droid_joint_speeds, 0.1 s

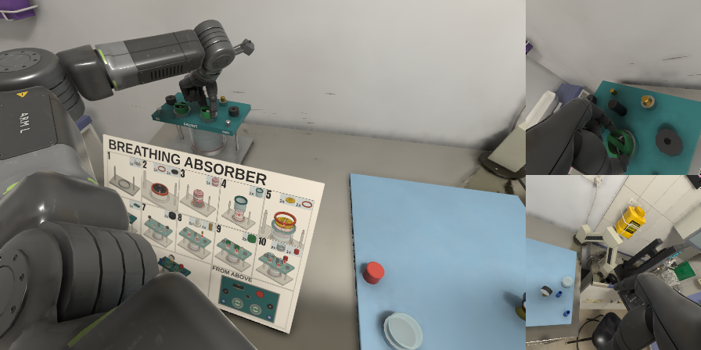R joints 122 65 -60 93 89 -115 28, 365 -386 483, 0 0 -100, 100 0 0, 96, tips 15 -12 123, 21 106 124, 4 106 125, -13 107 122, -28 104 102. L joints 122 77 -121 93 59 -94 94, 420 587 180, -1 1 -100, -15 -99 -1, 22, tips 16 -20 124, 15 -69 126, 7 -44 65, -10 -42 57, -22 -41 53. Torso joints 374. Base. Head 41 45. Camera 53 54 547, 53 47 -71, 66 -75 0

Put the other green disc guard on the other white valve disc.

[0.00, 0.00, 0.00, 0.00, 0.00, 0.00, 0.00, 0.00, 0.000, 0.000, 0.000, 0.000, 0.000, 0.000, 0.000, 0.000, 0.000, 0.000, 0.000, 0.000, 0.000, 0.000, 0.000, 0.00, 0.00, 0.00, 0.00, 0.00, 0.00, 0.00, 0.93, 0.000, 0.000, 0.000, 0.000, 0.000, 0.000, 0.000, 0.000, 0.000, 0.000, 0.000, 0.000, 0.000, 0.000, 0.000, 0.000, 0.000, 0.000, 0.00, 0.00, 0.00]
